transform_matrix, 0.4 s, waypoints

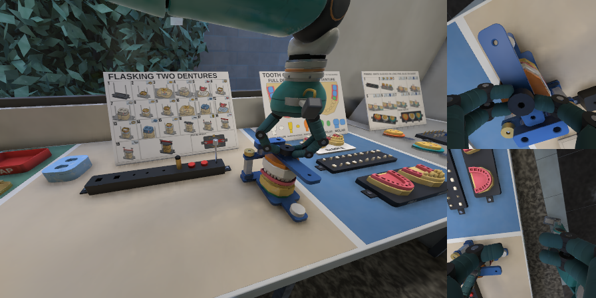R 340 -330 1029, 7 2 -100, -99 -16 -7, 41, tips 0 -30 130, 12 28 131, -12 29 131. L 477 -134 909, 1 -1 -100, 21 98 -1, 20, tips 0 21 128, 12 -17 130, -12 -17 130. Base. Head 0 28. Camera 199 0 1071, 88 0 -47, 0 -100 0
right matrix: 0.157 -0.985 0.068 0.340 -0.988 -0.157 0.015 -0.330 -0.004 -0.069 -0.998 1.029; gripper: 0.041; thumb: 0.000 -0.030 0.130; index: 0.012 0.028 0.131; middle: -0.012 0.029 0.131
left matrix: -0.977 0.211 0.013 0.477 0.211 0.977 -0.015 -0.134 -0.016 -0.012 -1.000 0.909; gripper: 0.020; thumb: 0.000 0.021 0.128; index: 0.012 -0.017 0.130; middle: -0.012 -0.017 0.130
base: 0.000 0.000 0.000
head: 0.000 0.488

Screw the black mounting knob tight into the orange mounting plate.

right matrix: -0.441 -0.858 0.265 0.357 -0.878 0.474 0.073 -0.251 -0.188 -0.200 -0.962 0.998; gripper: 0.042; thumb: 0.000 -0.031 0.130; index: 0.012 0.030 0.131
left matrix: -0.626 0.780 0.000 0.478 0.780 0.626 -0.021 -0.134 -0.016 -0.013 -1.000 0.907; gripper: 0.005; thumb: 0.000 0.009 0.123; index: 0.012 -0.007 0.125; middle: -0.012 -0.006 0.125
